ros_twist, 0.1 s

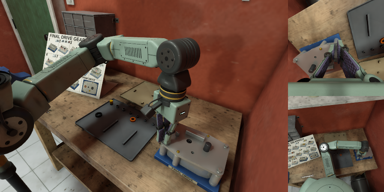R 617 -138 95, 0 -1 -100, -10 99 -1, 6. Base. Camera 410 -372 432, 40 74 -54, 89 -46 4

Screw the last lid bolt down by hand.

twist: {linear: {x: 0.003, y: -0.008, z: 0.000}, angular: {x: 0.00, y: 0.00, z: 0.00}}
gripper: {position: 0.017}
cmd_vel: {linear: {x: 0.000, y: 0.000}, angular: {z: 0.00}}
